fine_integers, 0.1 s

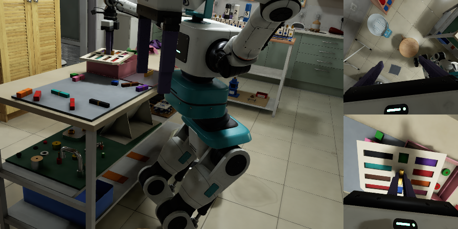R 266 -571 141, 0 0 -100, -54 -84 0, 15. L 405 471 324, 0 0 -100, 0 -100 0, 128. Base. Camera 629 1069 508, -39 -84 -38, -92 38 10
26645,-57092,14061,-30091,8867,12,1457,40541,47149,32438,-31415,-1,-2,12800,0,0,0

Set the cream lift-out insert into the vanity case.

25439,-59665,14208,-29506,10784,11,869,40540,47173,32428,-31413,-2,-2,12800,-32,7,-2
